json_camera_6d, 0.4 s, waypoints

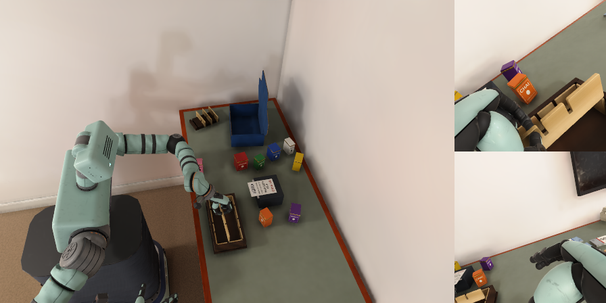R -195 401 868, 27 -33 90, 95 22 -20, 81, tips 13 -10 103, 18 89 104, 3 90 105. L -16 256 1243, 6 83 56, -99 12 -8, 0, tips 16 -30 90, 16 -44 92, 6 -38 52. Base. Camera 1956, 0 -66 -75
{"right": {"position": [-0.195, 0.401, 0.868], "rotation": [0.133, -0.916, -0.378, 0.954, 0.222, -0.202], "gripper": 0.081, "thumb": [0.013, -0.010, 0.103], "index": [0.018, 0.089, 0.104], "middle": [0.003, 0.090, 0.105]}, "left": {"position": [-0.016, 0.256, 1.243], "rotation": [0.134, 0.546, -0.827, -0.989, 0.122, -0.080], "gripper": 0.000, "thumb": [0.016, -0.030, 0.090], "index": [0.016, -0.044, 0.092], "middle": [0.006, -0.038, 0.052]}, "base": [0.000, 0.000, 0.000]}

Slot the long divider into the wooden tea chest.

{"right": {"position": [-0.195, 0.401, 0.868], "rotation": [0.134, -0.917, -0.376, 0.954, 0.222, -0.202], "gripper": 0.081, "thumb": [0.013, -0.010, 0.103], "index": [0.018, 0.089, 0.104], "middle": [0.003, 0.090, 0.105]}, "left": {"position": [-0.014, 0.259, 1.247], "rotation": [0.086, 0.573, -0.815, -0.995, 0.092, -0.040], "gripper": 0.000, "thumb": [0.017, -0.038, 0.086], "index": [0.018, -0.036, 0.086], "middle": [0.006, -0.038, 0.052]}, "base": [0.000, 0.000, -0.001]}
